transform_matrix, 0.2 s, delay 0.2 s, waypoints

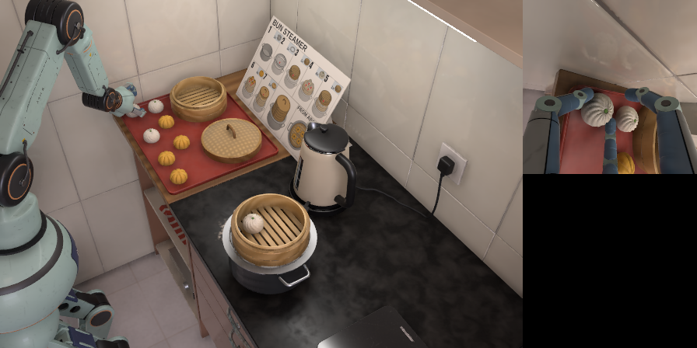R 420 465 39, 51 56 -66, 86 -34 38, 54, tips 0 -36 147, 29 17 146, -30 19 147. Base. Camera 38 -1018 1159, 36 61 -70, 86 -51 0
matrix: 0.009 0.862 0.507 0.420 0.760 -0.335 0.557 0.465 0.650 0.380 -0.658 0.039; gripper: 0.054; thumb: 0.000 -0.036 0.147; index: 0.029 0.017 0.146; middle: -0.030 0.019 0.147
base: 0.000 0.000 0.000

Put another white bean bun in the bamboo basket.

matrix: 0.011 0.867 0.498 0.421 0.764 -0.329 0.555 0.465 0.645 0.375 -0.666 0.040; gripper: 0.027; thumb: 0.000 -0.026 0.144; index: 0.017 0.010 0.143; middle: -0.018 0.009 0.143
